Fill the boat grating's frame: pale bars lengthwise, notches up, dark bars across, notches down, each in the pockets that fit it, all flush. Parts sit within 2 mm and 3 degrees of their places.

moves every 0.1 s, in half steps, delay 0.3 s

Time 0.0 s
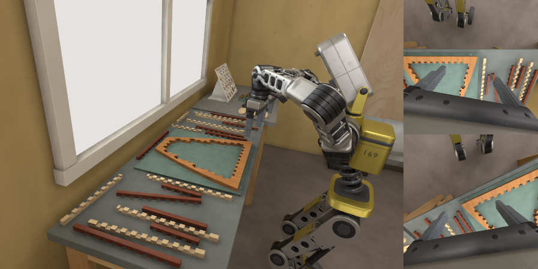C525 R593615556500600500449500414110e648572601 L559602474500600500449500414110e583550406

hold
R500506500 L500506500
R500520500e500518500 L500518500e500518500
R500536500e500536500 L500536500e500536500
R500546500e500546500 L500546500e500544500
R500550500e501546502 L500550500e499544498
R500546500e500544500 L500546500e500542500
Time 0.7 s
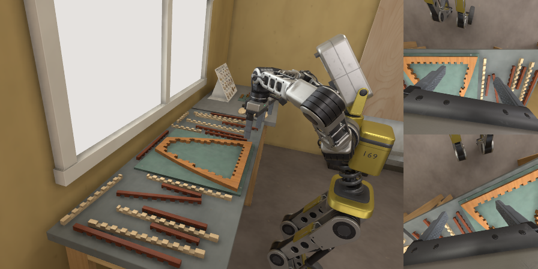C525 R593618556500600500449500414110e648573601 L559605474500600500449500414110e583552406

R500536500e500540500 L500538500e500540500
R500522500e501530497 L500522500e503534501
hold
hold
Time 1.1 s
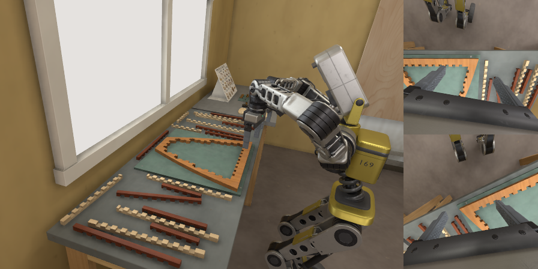C525 R593628556500600500449500414110e648583601 L559615474500600500449500414110e583561406

hold
hold
hold
hold
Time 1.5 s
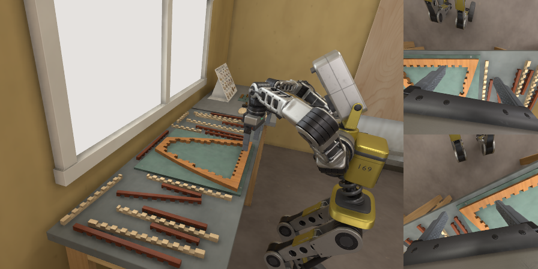C525 R593630556500600500449500414110e648587601 L559617474500600500449500414110e583566406

L496500500501500502500
L489500501504498504500
L483500502508496507500
L477498503510496511500e508500489
L469496504513496513500e513498487
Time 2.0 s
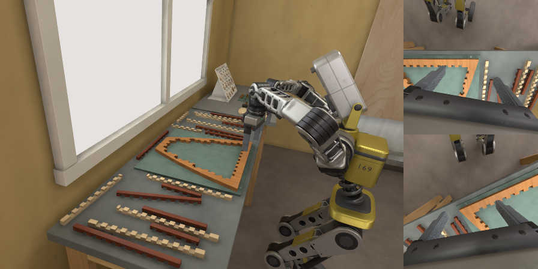C525 R593630556500600500449500414110e648587601 L559617474500600500449500414110e583566406

L461494506516494519500e514504482
L453492505520494522500e514510478
L448486503523494524500e516510474
L443480501525494528500e517514471
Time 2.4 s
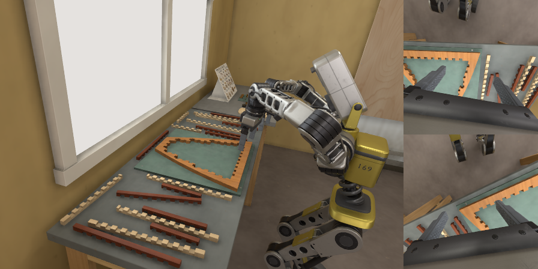C525 R593630556500600500449500414110e648587601 L554616474492599508451503413110e585566403

L438476501527494531500e519516471
L435470503528496533500e519520471
L434462501529498537500e520522468
L435456499531498540500e519526466
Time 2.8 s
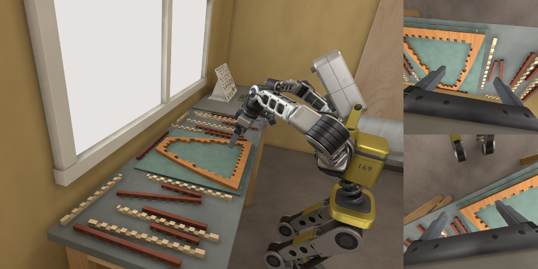C525 R593630556500600500449500414110e648587601 L542613475474594523455510411110e588569398

L438448497534500541500e519530466
L444442499533504544500e517536467
L451436500533508548500e515540468
L462430503533510548500e513540471
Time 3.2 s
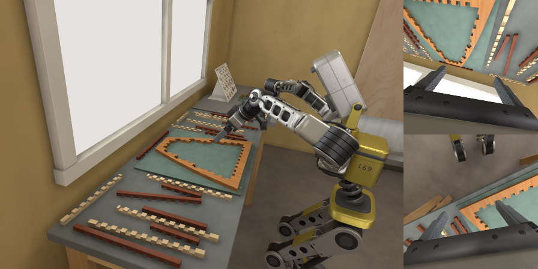C525 R593630556500600500449500414110e648587601 L528606476450576542453517413110e592573391

L476424505534514550500e509544473
L490422507535518552500e506548477
L506422513533522553500e503550479
L524424517531526554500e497552484
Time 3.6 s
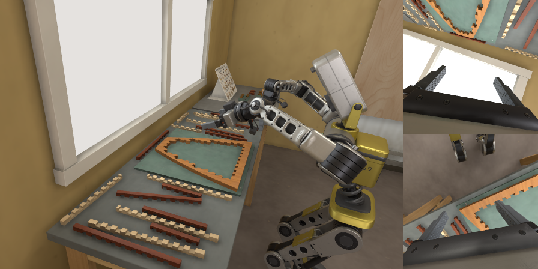C525 R593630556500600500449500414110e648587601 L517592476433542561442521421110e595582385

L545426523530530557500e492550488
L563430525529534559500
L578438522524536562500e483552497
L580452517517532565500e480548501
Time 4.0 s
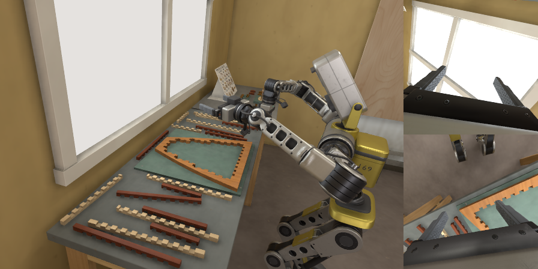C525 R593630556500600500449500414110e648587601 L518575479436498577423512437110e596592380

L572470511509526567500e478542504
L563488509500520569500e475534508
L558508514493518568500e474528511
L558528523488518566500e472524516
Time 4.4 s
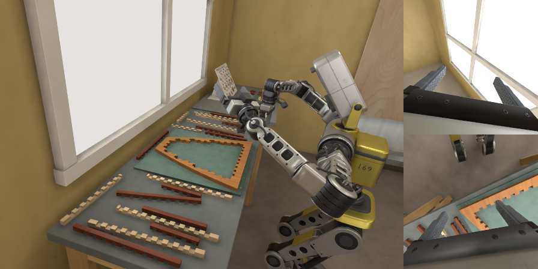C525 R593630556500600500449500414110e648587601 L536561483472457586411477460110e591605380

L558544527483518564500e470520517
L555560531477520562500e469516519
Re502496499 L551576531473522562500e469506522
Re502498499 L543588528467524561500e470498521
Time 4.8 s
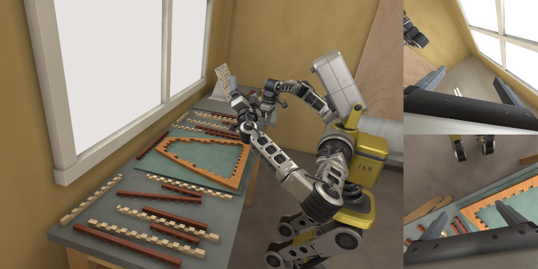C525 R593630556500600500449500414110e648587601 L547563486504455589426438472110e587609382

L540604527459526567500e469494527
Re502498499 L531622523451526569500e467486528
L512614507452522557500e476482523
Re498506501 L499606494453518550500e478480520
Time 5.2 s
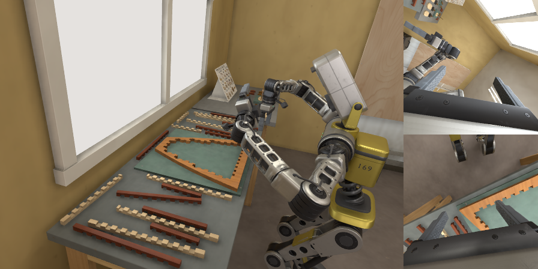C525 R593630556500600500449500414110e648587601 L558576492531478592456410493110e581611386

L486602485451516546500e481478520
L473594473451514544500e483476520
L464584462449512541500e486472518
L457572454450508538500e490470516
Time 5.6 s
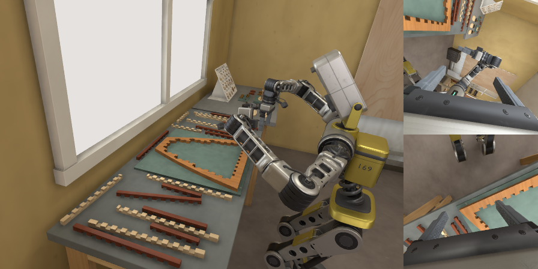C525 R593630556500600500449500414110e648587601 L562601494547528584503405530110e575608391

L454560447451506535500e495470512
L451546442453504532500e495474512
L450534440456500528500e496474511
L452524439457498526500e498474510
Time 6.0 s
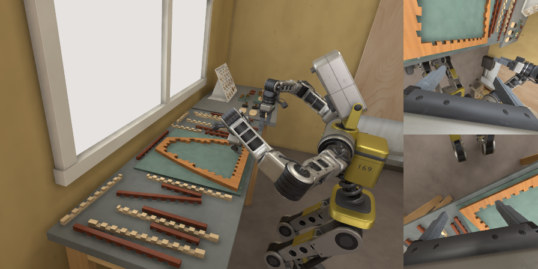C525 R593630556500600500449500414110e648587601 L554620486538569562534428560110e572602395

L455514440461498524500e500474509
L458506443465496519500e500476509
L465500446469496518500e503480505
L473496453472496516500e504482503
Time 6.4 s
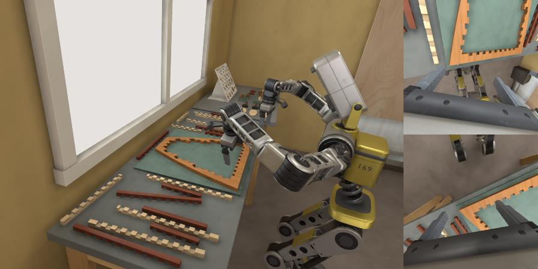C525 R593630556500600500449500414110e648587601 L542628471518594530548465580110e572595398

L476494461477494511500e502484504
L480494468482494509500e502488504
L486494476487496506500e500492504
L492494484491498504500e501494502
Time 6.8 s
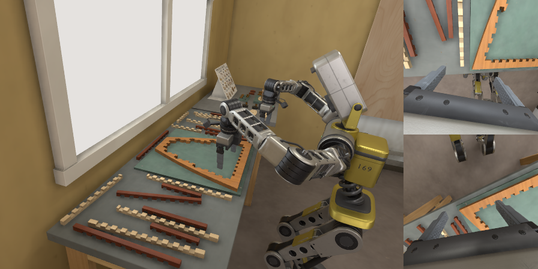C525 R593630556500600500449500414110e648587601 L535628460505599509549490587110e572591398

L496498493
hold
hold
L500500500
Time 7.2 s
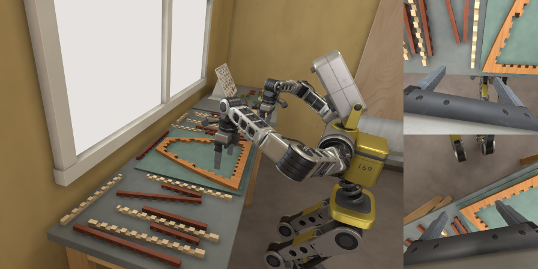C525 R593630556500600500449500414110e648587601 L532627456501600501546499589110e573590399

hold
B502500497
B508500488
B517500473
B526499459
L498500505 B533498447
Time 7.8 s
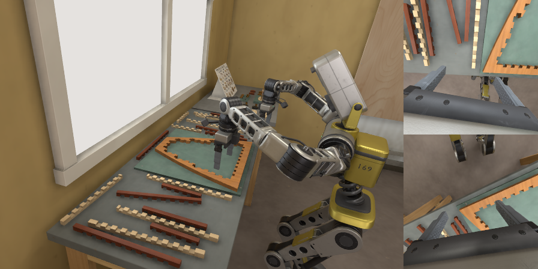C525 R593630556500600500448500414110e649587602 L531627457500600500547500588110e570590401

B539498437
R502500504 B543497431
B545497428
B545497429
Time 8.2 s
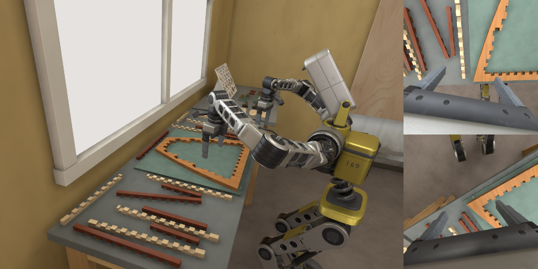C525 R593630569500600500439500421110e653587608 L520627477500600500556500583110e554590416

B542497433
L500500500 B537498440
B531499449
L501500497 B524499461
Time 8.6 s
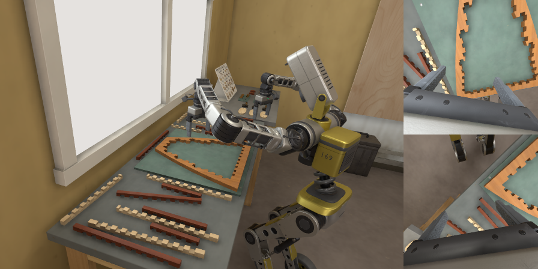C525 R598630598500600500422500437110e667587622 L505627526500600500574500567110e521589463

R499500498 B515499475
hold
R498498496 L499498494 B502500505
B503500518
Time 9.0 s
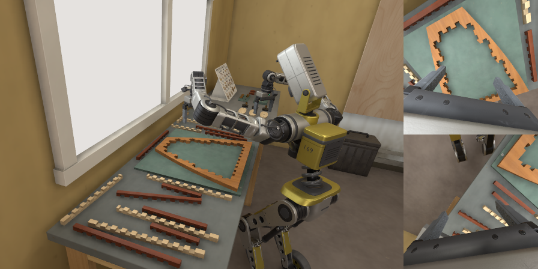C525 R604630614500600500414500449110e675587627 L502627556500600500583500556110e510590487

B507500529
R498502501 B511501540
B513501550
R497500499 L499502498 B515501559
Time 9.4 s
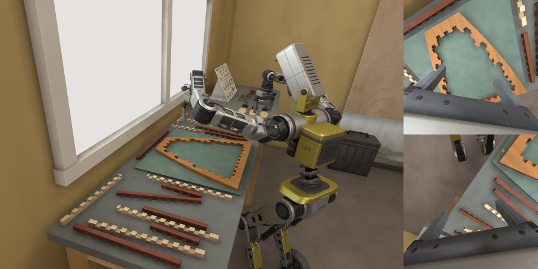C525 R602630614500600500415500448110e672587629 L501627554500600500582500557110e511590485

B517501566
L499500498 B518501571
B519501575
R499500498 B519501577
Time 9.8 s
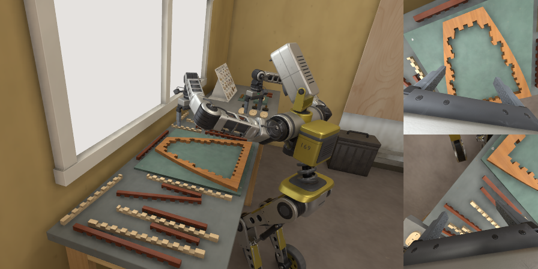C525 R585630613500600500423500436110e652587637 L494627539500600500573500568110e514590471

B519501577
B518502575
B517502571
B516501565
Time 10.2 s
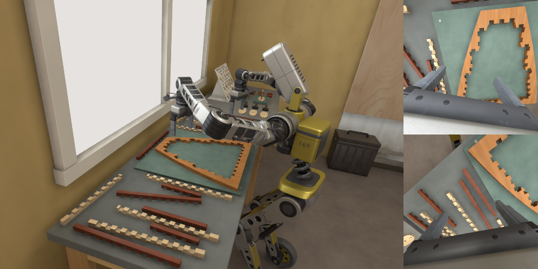C525 R557630604500600500442500419110e611587645 L488627510500600500554500584110e526590447

B515500558
R501500502 B512500549
L501500502 B509501539
B507501528
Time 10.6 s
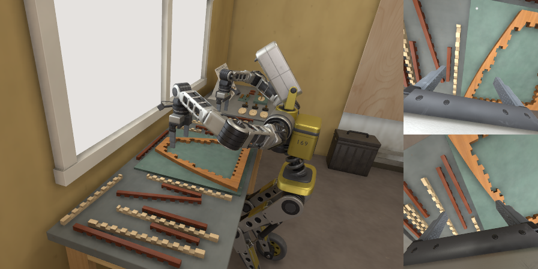C525 R538630593500600500458500409110e588587644 L488627487500600501537499593110e535590435

R501500502 B504500516
R502500504 L497500504
L499498503
hold
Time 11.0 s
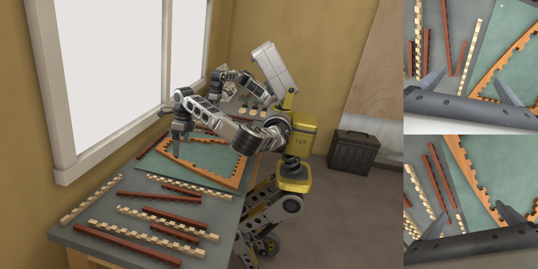C525 R527630584500600500470500405110e569587641 L491627473500600501524499597110e544590427

hold
R503510521500500500460 L497508479500500500460
R507522546500502500460 L493516459500500500460
R509532567500502500460 L490526438500500500460
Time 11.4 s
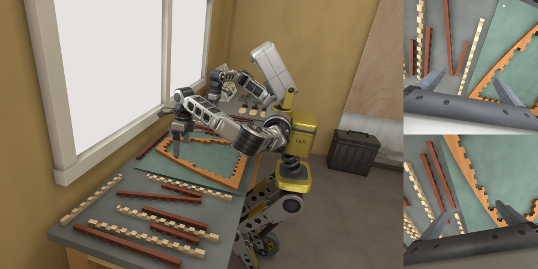C525 R527630585500600500471500404110e570587641 L491627473500600500524500597110e544590427

R511538581500502500460 L487530424500500500460
R514544591500504500468 L486534413500500500462
R516546595 L484536410
R516546595502502499500e565526542 L485538407
